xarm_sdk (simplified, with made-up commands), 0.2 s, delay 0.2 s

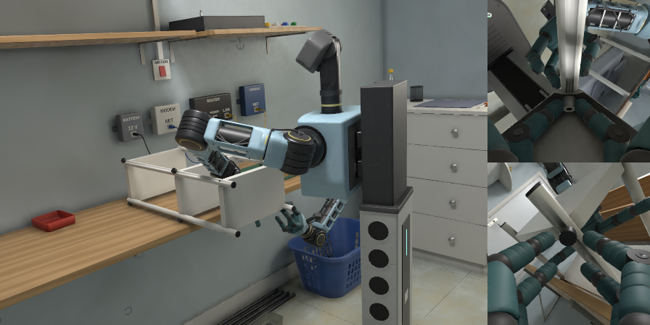R 271 -65 792, 25 70 67, 44 -70 56, 26, tips 18 -21 131, 19 21 131, -19 21 131, -19 -20 131. L 285 -39 834, -54 -55 -63, -17 -66 73, 112, tips 19 92 115, 19 -92 115, -19 -12 132, -19 13 133. Base. Camera -421 1307 1346, 50 -83 -23, -86 -50 -8
right.set_servo_cartesian([271.1, -64.9, 792.1, 39.8, -28.9, -169.5])
right.set_gripper_position(200)
right.move_thumb(18.4, -21.2, 130.8)
right.move_index(18.6, 21.3, 131.2)
right.move_middle(-18.6, 20.6, 131.0)
right.move_ring(-18.6, -20.4, 131.2)
left.set_servo_cartesian([284.9, -38.6, 834.1, 131.0, 15.5, -31.5])
left.set_gripper_position(850)
left.move_thumb(18.6, 92.1, 115.2)
left.move_index(18.6, -91.9, 115.2)
left.move_middle(-18.6, -12.0, 131.8)
left.move_ring(-18.6, 13.1, 132.8)
base.move(0.0, 0.0, 0.0)

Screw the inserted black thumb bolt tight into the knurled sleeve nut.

right.set_servo_cartesian([269.5, -78.9, 805.8, 40.4, 15.4, -217.8])
right.move_thumb(18.4, -21.0, 130.7)
right.move_index(18.6, 21.5, 131.4)
right.move_middle(-18.6, 20.9, 131.0)
right.move_ring(-18.6, -20.3, 131.3)
left.set_servo_cartesian([285.2, -38.3, 834.1, 131.0, 15.5, -31.5])
left.move_thumb(18.6, 92.1, 114.8)
left.move_index(18.6, -91.4, 115.7)
left.move_middle(-18.6, -5.9, 129.5)
left.move_ring(-18.6, 5.8, 130.1)
base.move(0.0, -0.2, 0.0)
